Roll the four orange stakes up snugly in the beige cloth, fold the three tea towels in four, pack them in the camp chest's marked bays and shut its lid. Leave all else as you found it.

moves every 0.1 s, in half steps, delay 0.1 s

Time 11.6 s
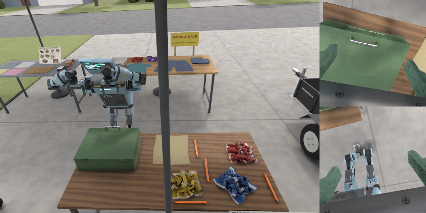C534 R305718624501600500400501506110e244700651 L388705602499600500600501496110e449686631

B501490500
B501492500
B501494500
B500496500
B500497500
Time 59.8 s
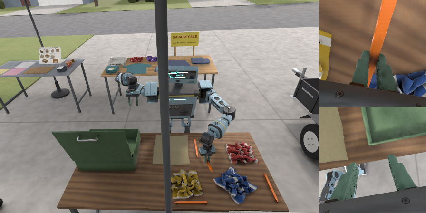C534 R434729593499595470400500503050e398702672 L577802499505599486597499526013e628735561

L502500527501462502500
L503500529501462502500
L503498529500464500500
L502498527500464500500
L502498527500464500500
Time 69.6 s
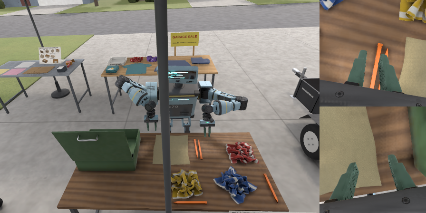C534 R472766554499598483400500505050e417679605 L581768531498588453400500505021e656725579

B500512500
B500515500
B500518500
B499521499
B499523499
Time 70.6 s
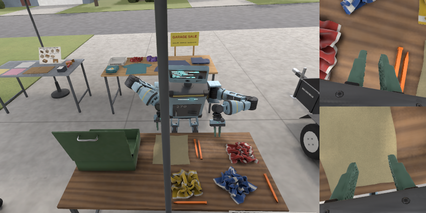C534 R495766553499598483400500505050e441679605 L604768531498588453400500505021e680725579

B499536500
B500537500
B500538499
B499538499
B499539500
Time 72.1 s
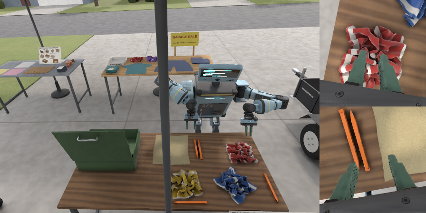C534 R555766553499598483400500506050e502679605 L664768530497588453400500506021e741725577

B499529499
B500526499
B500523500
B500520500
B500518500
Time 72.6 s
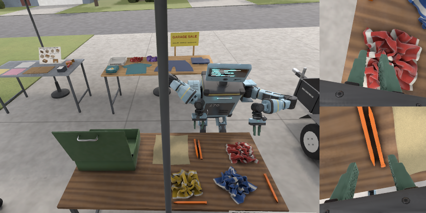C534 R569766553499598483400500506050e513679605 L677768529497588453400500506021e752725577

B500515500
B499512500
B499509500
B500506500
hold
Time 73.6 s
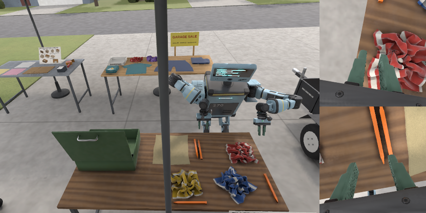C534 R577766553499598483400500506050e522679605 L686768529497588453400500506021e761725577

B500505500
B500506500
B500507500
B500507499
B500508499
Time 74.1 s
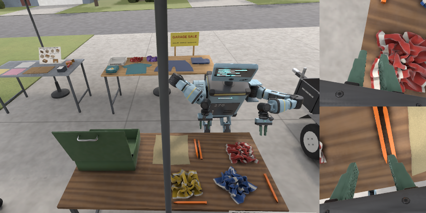C534 R580766553499598483400500506050e525679605 L689768529497588453400500506021e764725576

B500509500
B499509500
B499509500
B500510500
B500510500
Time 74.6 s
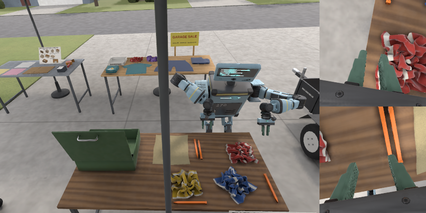C534 R585766553499598483400500506050e530679605 L694768529497588453400500506021e769725576

B500510500
B500511500
B500511500
B500511500
B500511500
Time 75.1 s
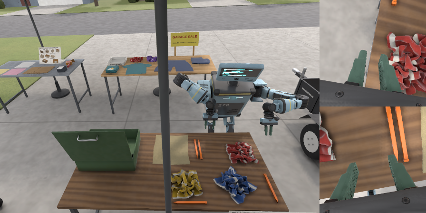C534 R590766553499598483400500506050e535679605 L699768529497588453400500506021e774725576

B500511500
B500510500
B500510500
B500509499
B499509499
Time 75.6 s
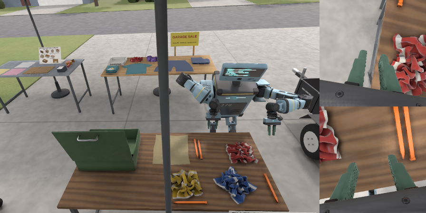C534 R596766552499598483400500506050e542679604 L705768529497588453400500506021e780725576

B499509500
B500508500
B500507500
B500506500
B500506500
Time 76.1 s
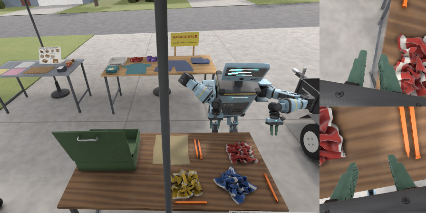C534 R601766552499598483400500506050e546679605 L709768529497588453400500506021e785725576

B500505500
B500504500
B500503500
B500502500
hold
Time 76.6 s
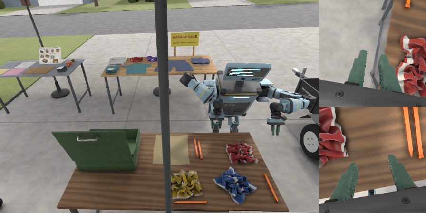C534 R603766552499598483400500506050e548679604 L712768528497588453400500506021e787725576

B500501500
hold
hold
hold
hold
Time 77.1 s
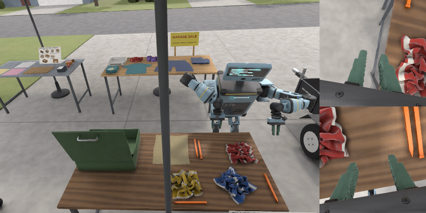C534 R603766552499598483400500506050e548679604 L712768528497588453400500506021e787725576

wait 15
B500501500
B498505500
B495512499
B492519499
B489525499
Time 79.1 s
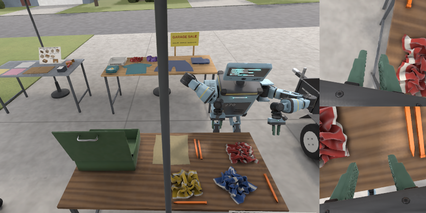C534 R605767553499598483400500506050e550679605 L713768529497588453400500506021e789725576

B487530499
B486532498
B486533498
B487532498
B488530498
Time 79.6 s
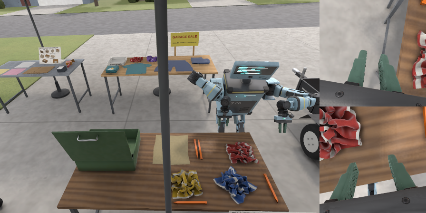C534 R623766561499598483400500507050e570679614 L731768536497588453400500507021e808725583

B489525499
B492519499
B495513499
hold
B500502499
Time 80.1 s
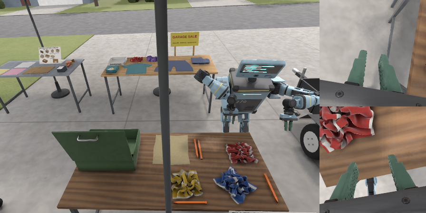C534 R634766565498598482400500507050e579679617 L742768540496588453400500507021e817725586

B502504497
B503510493
B504515490
B506518488
B507522486
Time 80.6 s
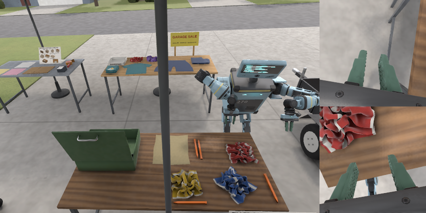C534 R636766565498598483400500510050e583679619 L744768537496588453400500510021e821725580

B508525483
B509528481
B510530480
B511533478
B511535476
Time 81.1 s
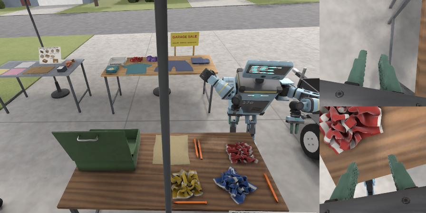C534 R644766563497598483401500516050e595679621 L749768528492588453401500516021e829725566

B512536475
B512537475
B513537475
B513538474
B513538474
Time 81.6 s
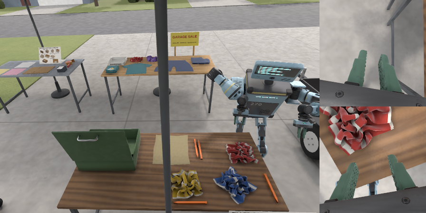C534 R654766561495598483403500526050e611679623 L755768516488588454403500526021e839725545

B512537475
B511535476
B511533477
B510531479
B509528481
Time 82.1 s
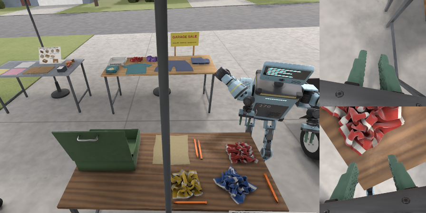C534 R663766558494598484406500534050e626679623 L760768503484588455406500534021e846725525

B508525483
B507522485
B506519487
B505515490
B504511493
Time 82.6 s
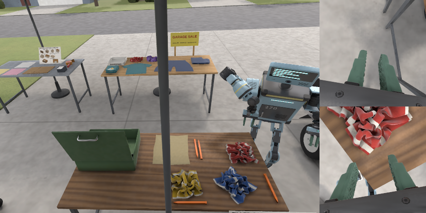C534 R669766555493598484408500540050e634679623 L763768496481588456408500539021e849725515

B502507495
B501503497
B503503497
B507506494
B512511488
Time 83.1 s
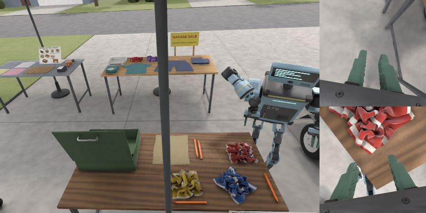C534 R670766554493598484409500541050e637679622 L763768493480588457409500541021e850725509

B517517482
B522521477
B526525474
B530528470
B533530467
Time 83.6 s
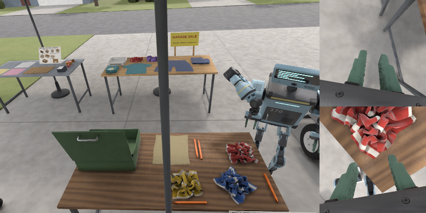C534 R670766547491598485413500548050e643679617 L758768479477588458413500548021e845725486

B535532464
B537534463
B539536461
B539536461
B538535461
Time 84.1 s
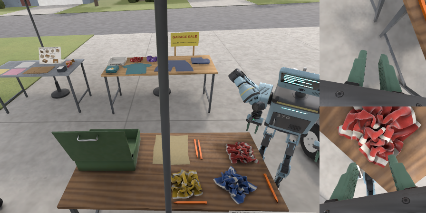C534 R668766535489598486420500560050e651679608 L745768455471588462420500560021e832725449

B538534462
B537533463
B534531465
B531529468
B527526472
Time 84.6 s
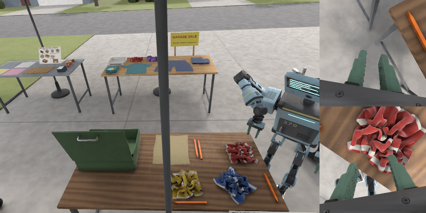C534 R664766524487598488429500571050e658679599 L730768434467588467429500571021e815725417

B523522476
B519518480
B515514485
B510509490
B505504495
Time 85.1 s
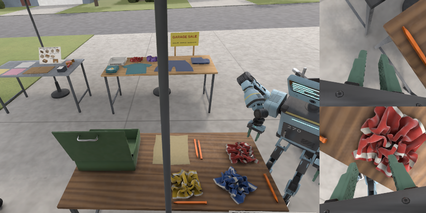C534 R662766518487598489435500576050e661679594 L720768423464588469435500576021e806725403

hold
hold
hold
hold
hold
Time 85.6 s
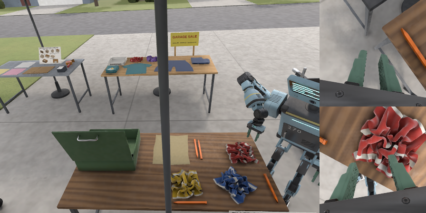C534 R661766518486598489435500576050e661679594 L719768423464588469435500576021e805725401

hold
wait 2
R498500501
R493498504500502500500
R487494509498504501500
R482492513497508503500
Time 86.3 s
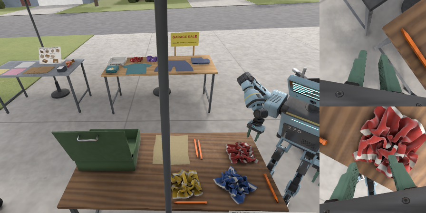C534 R660766518486598489436500577050e661680595 L719768423464588469435500576021e805725401

R477490517497510503500e508500525
R473488521497510500500e509500529
R470486523496512501500e510504536
R465486527494514502500e510506542
R463488534496516501500e509510545
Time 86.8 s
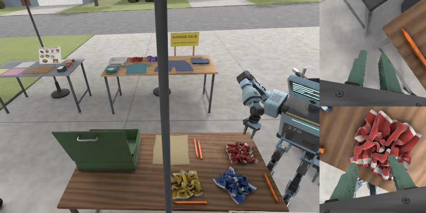C534 R654763523484598487443501582050e663680602 L719768423464588469435500576021e805725401

R462486538494516500500e512514548
R463488540494518500500e511520553
R464490541492518499500e513524555
R464494544490518498500e514528556
R467496544490518495500e514534556
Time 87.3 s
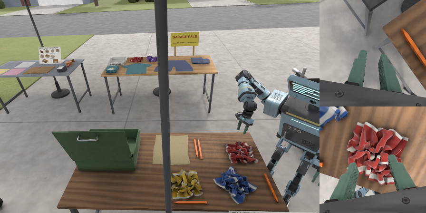C534 R644760533482597484457507590050e666685616 L719768423464588469435500576021e805725401

R471500543489518493500e511542553
R477506541488516492500e510548552
R482512537489514491500e508554549
R484518530488514489500
R490522522487512488500
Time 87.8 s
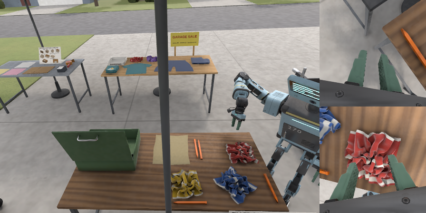C534 R637761546486596475474521594050e669701633 L719768423464588469435500576021e805725401

R496526514488508486500e498570531
R501530504488504486500e490576519
R506534492487500485500e489576515
R510534481487498485500e484576503
R516534470489494484500e478578493
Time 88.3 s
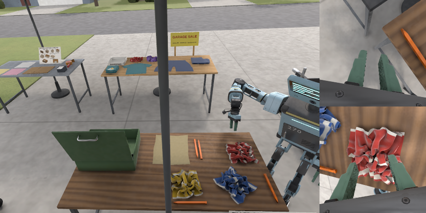C534 R636768548496593464482534592050e668717639 L719768423464588469435500576021e805725401

R521532461490490485500e474574482
R526528451490486488500e471568475
R530526446492482488500e467564462
R535518439494480490500e464552452
R539518435495478491500e463542445
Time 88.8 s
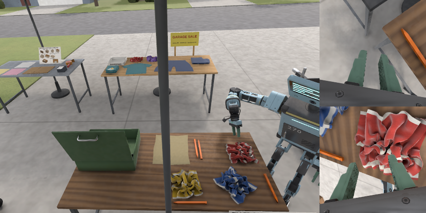C534 R643777535514589456477547585050e659739630 L719768423464588469435500576021e805725401

R541512434496476495500e464536439
R542508435499474498500e464528433
R545506435502472499500e463518429
R544502438503472500500e464506428
R543500442504472505500e467494425
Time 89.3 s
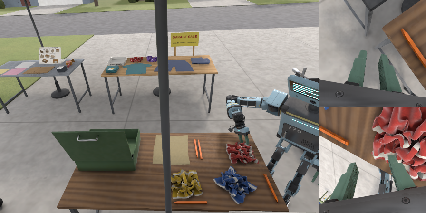C534 R654780517528587460459549577050e649745612 L719768423464588469435500576021e805725401

R541498449505472509500e473490428
R539498456506472510500e476482429
R536498462509474511500e479474429
R531496466509476513500e483468431
R528494468509478516500e488464434
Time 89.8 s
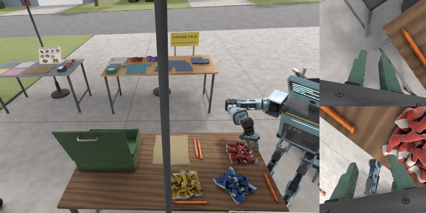C534 R664779504529592474437539567050e642740592 L719768423464588469435500576021e805725401

R523496475511478516500e491462437
R517496480511480516500e495458441
R513498484511484516500e497460450
R508494485510484518500e499460456
R507496489509486516500e503462458
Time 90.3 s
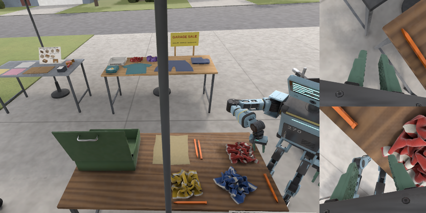C534 R669778498519597487421523557050e641731580 L719768423464588469435500576021e805725401

R503494492509488516500e504464465
R500496494507490515500e505468469
R499496496508492512500e507470471
R496496495506494510500
R497496497505494509500e506478482
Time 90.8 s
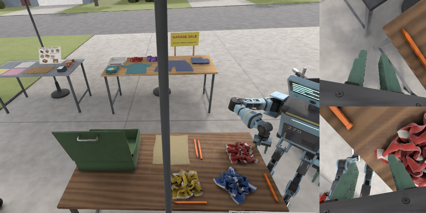C534 R670777496506600496413507550050e642722570 L719768423464588469435500576021e805725401

R499498498504496507500
R499498498502498506500
R497500500503498503500
R498498501
hold
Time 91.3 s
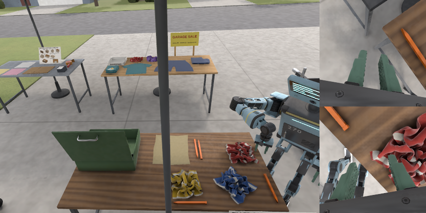C534 R669776496500600500411500546050e643718567 L719768423464588469435500576021e805725401

hold
hold
R503508482500496500500e504494480
R507518462500490500500
R512528443500486500500
R514536427498482501500
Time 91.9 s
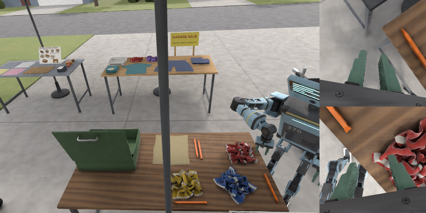C534 R670779490500600500409500542050e644719560 L719768423464588469435500576021e805725401

R515538419498478501500
R515538419500478500500
R515538419500478500500
R515538419498478501500
R516538420497480500500
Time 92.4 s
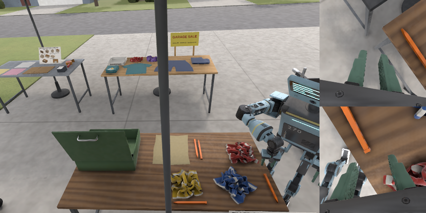C534 R674789469500600501403500523050e651726538 L719768423464588469435500576021e805725401

R515540422497480500500
R511542433498482501500
R508546448498486501500
R507550471498492501500
R501552489
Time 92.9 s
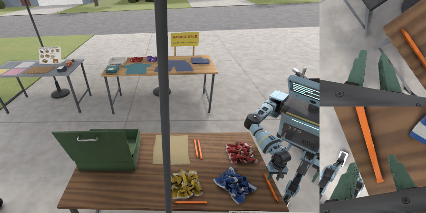C534 R677801451500600500400500507050e661734524 L719768423464588469435500576021e805725401

R500554497
R500554500
R500544500
R500532500
R500516500
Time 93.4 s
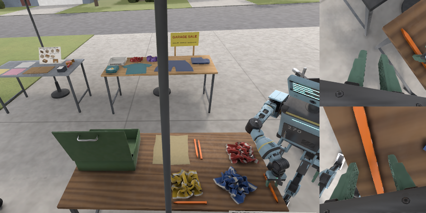C534 R677814450499600500400499507050e662741523 L719768423464588469435500576021e805725401

hold
hold
hold
R500504500
R500508500e502498496
R500512500
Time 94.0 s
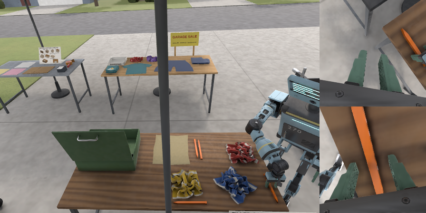C534 R677816451499600500400499507050e662742523 L719768423464588469435500576021e805725401

R499512498
R500512500
R500510500
R500510500
R500500500
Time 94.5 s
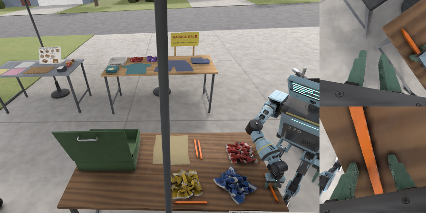C534 R677819451500600500400500507050e663743523 L719768423464588469435500576021e805725401

hold
hold
hold
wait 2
R500498500
R500494500
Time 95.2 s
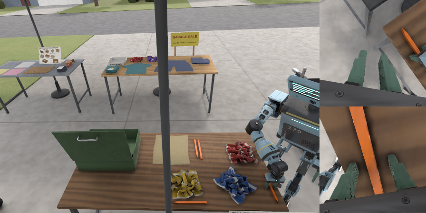C534 R677819451499600500400499507050e663743523 L719768423464588469435500576021e805725401

hold
hold
hold
R500500500500500500493
hold
R500500500500500500493
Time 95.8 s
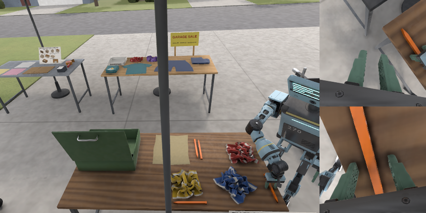C534 R677818451499600500400499507043e663742523 L719768423464588469435500576021e805725401

hold
R500500500500500500493
hold
R500500500500500500493
hold
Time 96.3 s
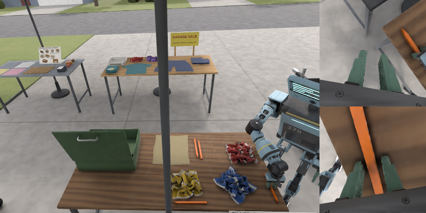C534 R677818451499600500400499507024e663742523 L719768423464588469435500576021e805725401

R500500500500500500493
hold
R500500500500500500494
hold
hold
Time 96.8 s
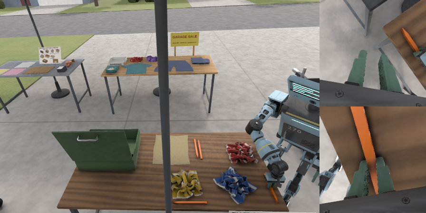C534 R677818451499600500400499507013e663742523 L719768423464588469435500576021e805725401

hold
R500500500500500500495
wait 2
R500482500
R500460500
R500434500
R500420503499500498500
R499420511493504498500
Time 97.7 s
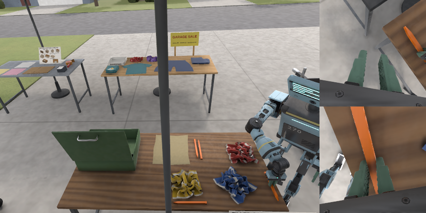C534 R677810451499600499400499507013e661738524 L719768423464588469435500576021e805725401

R495430522485508497500
R495436531478510495500
R494438536475512495500
R494440536472514495500
R496442535472514495500
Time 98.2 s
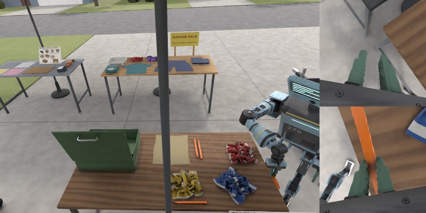C534 R676789458501598481401504515013e649727542 L719768423464588469435500576021e805725401

R494442536472512495500
R493440538473512497500e474478580
R494440536473514497500e478482579
R494440536472514495500e484486577
R496442538474512494500
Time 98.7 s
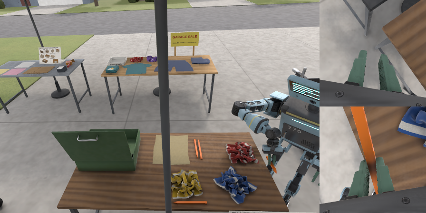C534 R675773468500589455404513526013e642723564 L719768423464588469435500576021e805725401

R494440536475512495500
R493452529479510497500
R496466520485508497500
R498482510492504499500
hold
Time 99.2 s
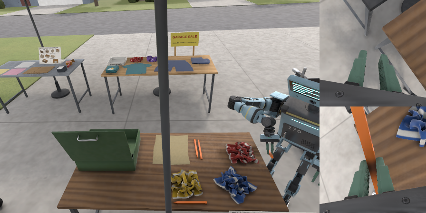C534 R673760476498579439407521531013e641722578 L719768423464588469435500576021e805725401

hold
hold
B500501498
B502503492
B503505483
